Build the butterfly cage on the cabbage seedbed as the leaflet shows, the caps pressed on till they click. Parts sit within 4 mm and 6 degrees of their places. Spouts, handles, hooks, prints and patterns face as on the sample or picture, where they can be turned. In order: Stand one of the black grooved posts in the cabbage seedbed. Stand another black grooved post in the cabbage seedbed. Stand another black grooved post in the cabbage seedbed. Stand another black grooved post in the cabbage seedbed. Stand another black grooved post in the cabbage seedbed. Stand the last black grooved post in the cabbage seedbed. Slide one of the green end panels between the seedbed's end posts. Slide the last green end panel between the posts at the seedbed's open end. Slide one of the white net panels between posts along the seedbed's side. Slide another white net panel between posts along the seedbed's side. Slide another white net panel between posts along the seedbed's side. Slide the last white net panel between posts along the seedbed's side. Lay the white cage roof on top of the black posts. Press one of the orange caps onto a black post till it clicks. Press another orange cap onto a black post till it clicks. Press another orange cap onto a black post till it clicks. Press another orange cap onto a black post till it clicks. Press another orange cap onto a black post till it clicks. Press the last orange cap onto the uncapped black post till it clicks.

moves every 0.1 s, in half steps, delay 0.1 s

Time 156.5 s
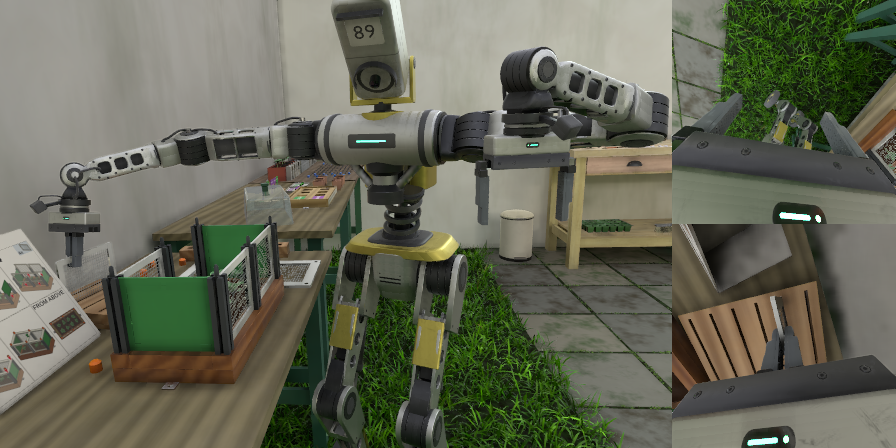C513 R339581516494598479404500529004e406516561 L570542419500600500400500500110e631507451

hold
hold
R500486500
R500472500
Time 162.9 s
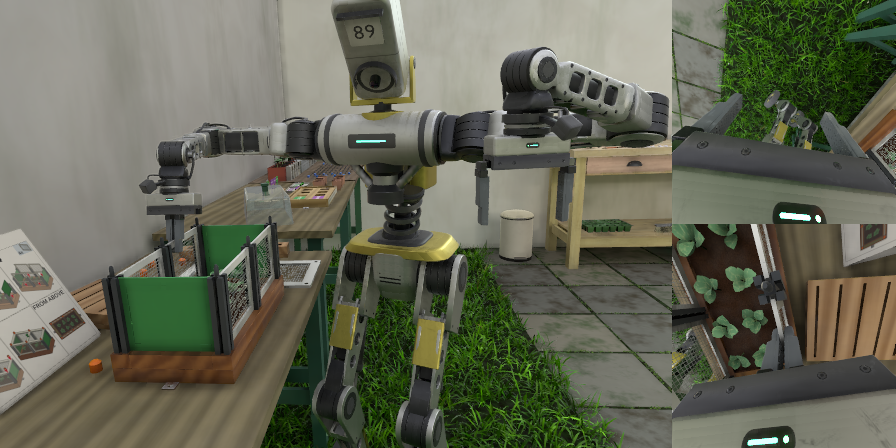C513 R407570501497598478401500512004e411514585 L570542419500600500400500499110e631507451

R500500500
hold
hold
hold
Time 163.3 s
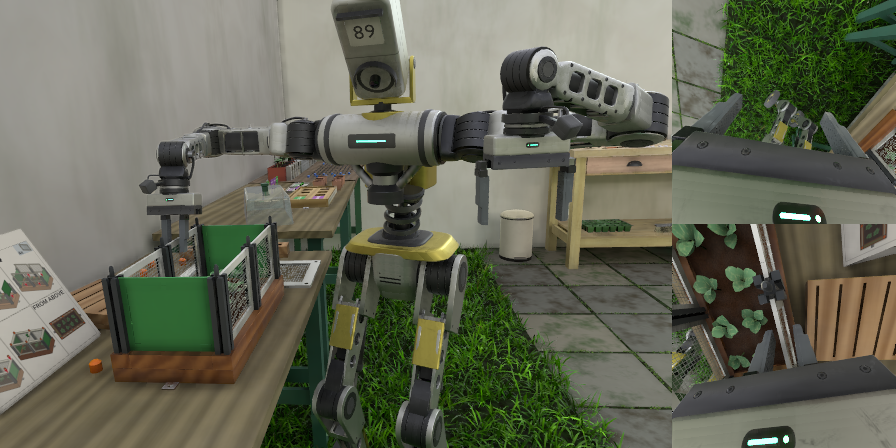C513 R407570501497598478401499512026e411514585 L570542419500600500400500499110e631507451

hold
hold
R500490500
R500476500
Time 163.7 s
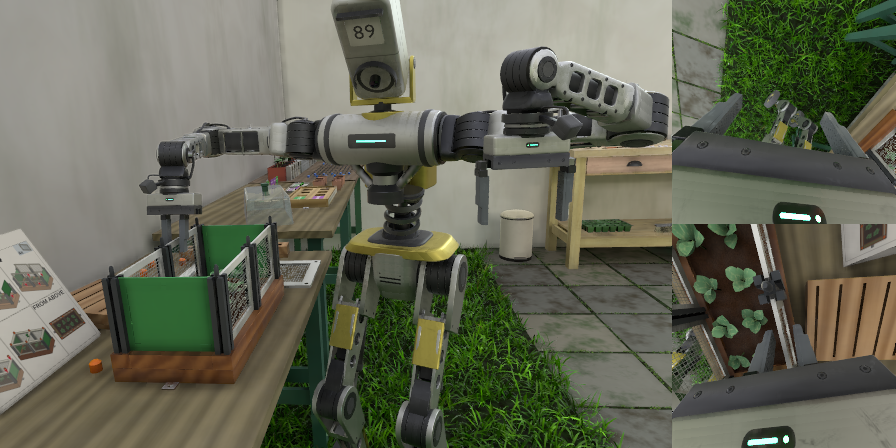C513 R407570501497598478401499512026e411514585 L570542419500600500400500500110e631507451

R500456500
R500440500
R500434500
R500436500
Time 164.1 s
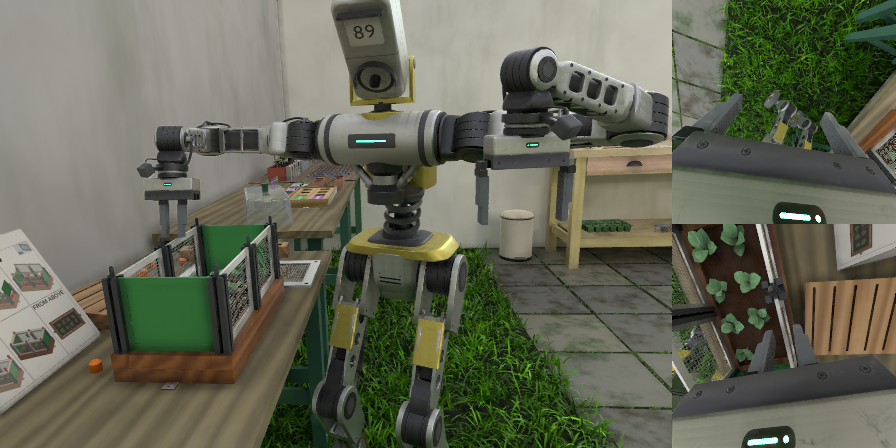C513 R407562501497598478401499512026e411513585 L570542419500600500400500500110e631507451

R500450500
R500468500
R500486500
hold
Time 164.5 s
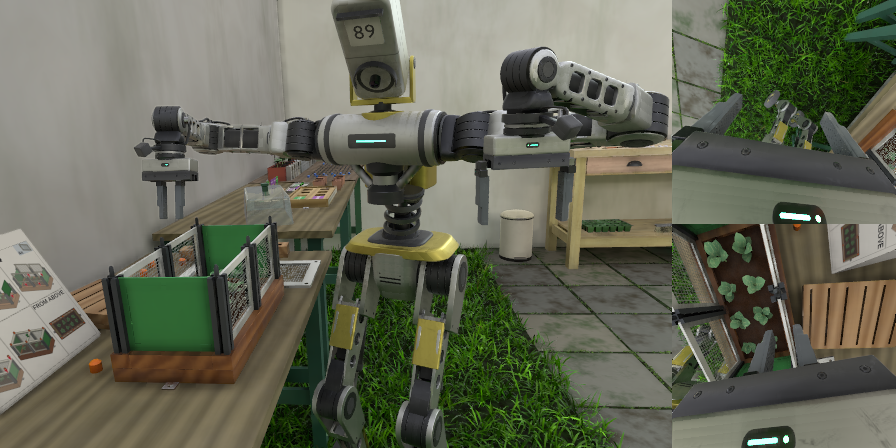C513 R407551501497598478401499512026e411511584 L570542419500600500400500500110e631507451

hold
hold
hold
hold
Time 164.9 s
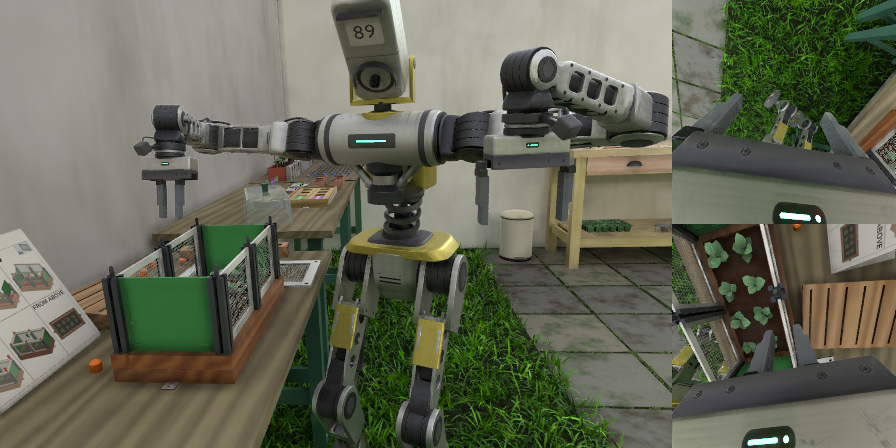C513 R407551501497598478401499512026e411511583 L570542419500600500400500500110e631507451

hold
R500502500
hold
hold
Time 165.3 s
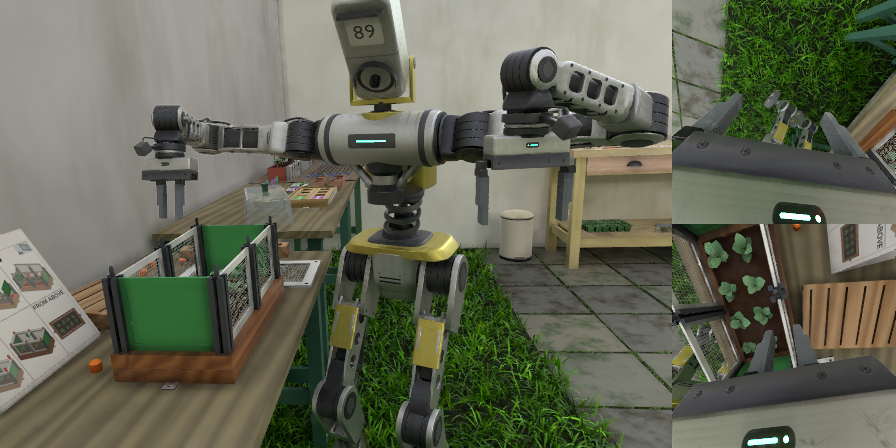C513 R407551501497598478401499512026e411511583 L570542419500600500400500500110e631507451

hold
B496500497
B485500488
B469501477
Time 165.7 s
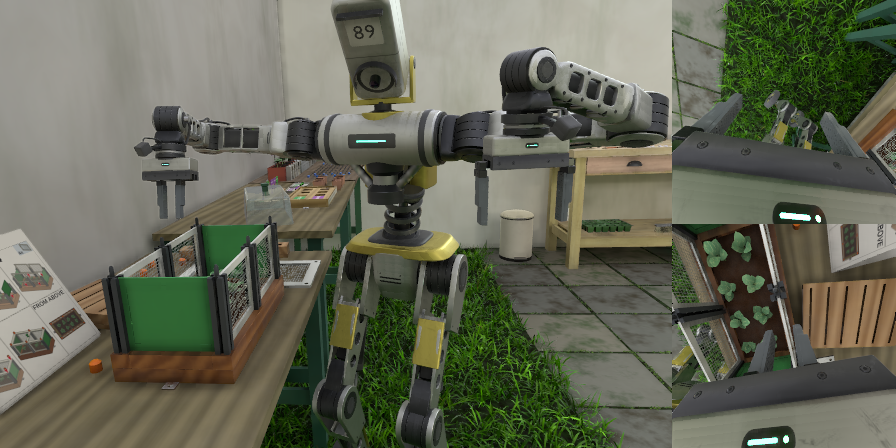C513 R407551502497598479401499512026e411511584 L570542420500600500400500500110e631507451

B454501467
L501498504 B446502462
R500498503 B446502460
B452502464
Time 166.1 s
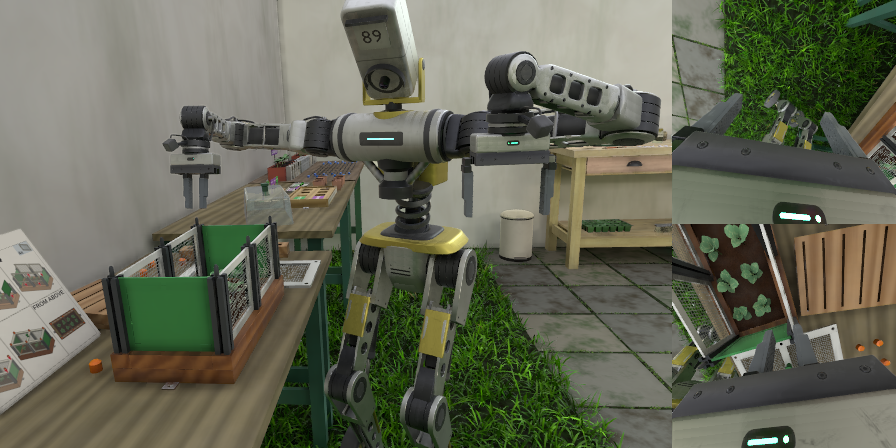C513 R415551532495598479402499522026e424511609 L568542434500600500400500510110e632507458

B463501472
B478500484
R499502496 L500502497
L499502496
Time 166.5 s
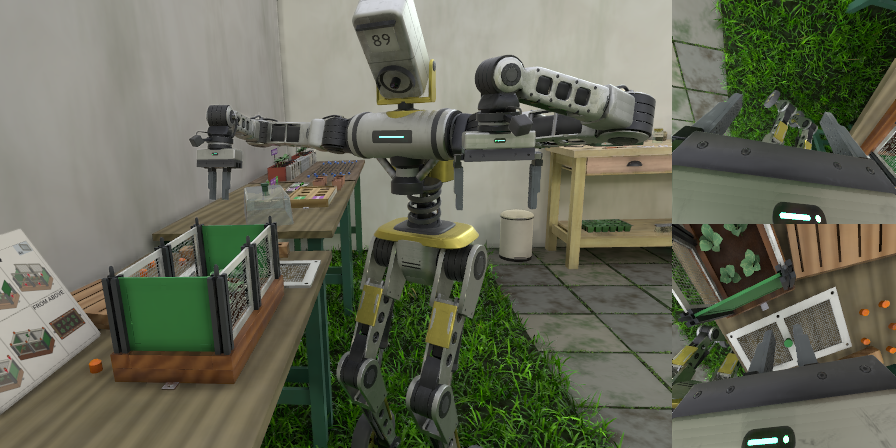C513 R422551553493597479404499529026e440511633 L568542444500600500401500517110e634507464

hold
hold
hold
hold
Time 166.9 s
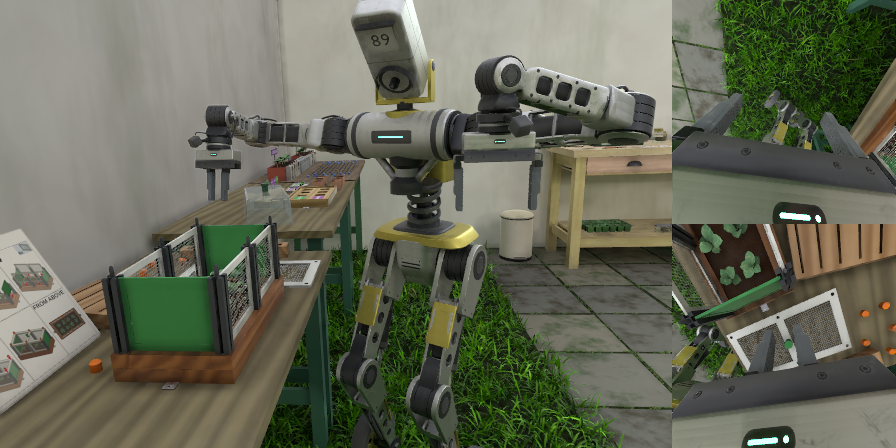C513 R421551551493598479404499529026e439511632 L568542443500600500401500517110e634507464

hold
B503500496
B514500483
B528499465
